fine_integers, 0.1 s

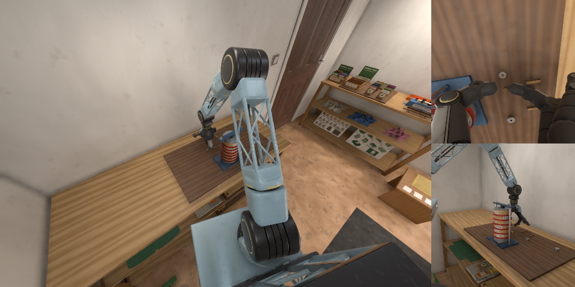R 718 26 71, 0 0 -100, 100 8 0, 21, tips 0 -24 158, 30 125 157, 0 21 160, -30 123 159. Head -17 48. Camera 16 180 885, 64 -20 -74, -29 -96 0
71760,2571,7116,-21247,-23087,46,2143,0,-2370,15792,3034,12492,15659,0,2103,16028,-3034,12251,15900,-2975,8376

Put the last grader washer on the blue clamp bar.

71707,2502,5457,-21264,-23125,-20,2152,0,-2422,15795,3034,12590,15604,0,2084,16023,-3034,12492,15671,-2977,8379
